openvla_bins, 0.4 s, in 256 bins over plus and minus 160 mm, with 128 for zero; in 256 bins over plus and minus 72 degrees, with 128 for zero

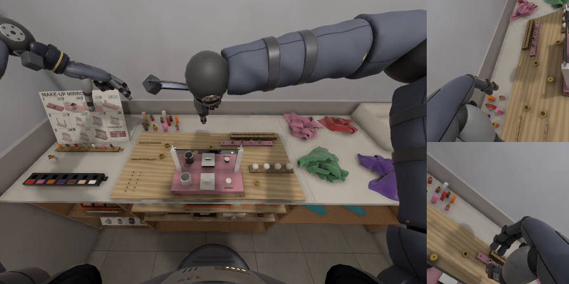R -30 -82 449, -2 56 83, -3 -83 56, 20, tips 15 29 124, 24 64 125, 6 64 125, -10 40 66, -22 39 59. L -355 -140 493, 0 67 74, -77 48 -43, 96, tips 15 13 123, 24 -106 124, 7 -106 125, -10 -40 66, -21 -39 59. Base. Head 0 48. Camera 1456, 0 -67 -74

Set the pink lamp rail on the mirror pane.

147 132 161 126 128 128 81 128 124 128 128 132 128 128 132 128 128 128 128 128 128 128 128 128 128 128 128 128 255 128 128 128 128 128 128 128 128 128 128 128 128 128 128 128 128 128 128 128 128
